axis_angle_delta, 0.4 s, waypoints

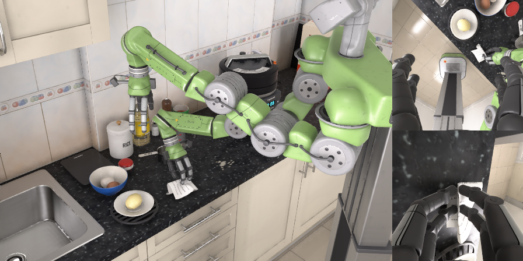R 519 -257 949, -34 34 -88, -62 62 48, 0, tips 18 -7 148, 18 9 149, -18 9 149, -18 -7 149. L 635 -67 1336, 0 0 -100, 0 -100 0, 126, tips 18 74 147, 18 -74 147, -18 -74 147, -18 74 147. Camera 389 1146 2022, 5 -86 -51, -100 -6 1

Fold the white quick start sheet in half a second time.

right position: -1.5 1.3 3.3; rotation: -0.72 -0.69 -0.01 13.4; gripper: 0.0; thumb: 0.0 1.9 -0.9; index: 0.0 -2.7 -1.4; middle: 0.0 -2.4 -1.4; ring: 0.0 2.3 -1.4
left position: -0.1 0.1 0.1; rotation: -0.16 -0.98 -0.12 0.1
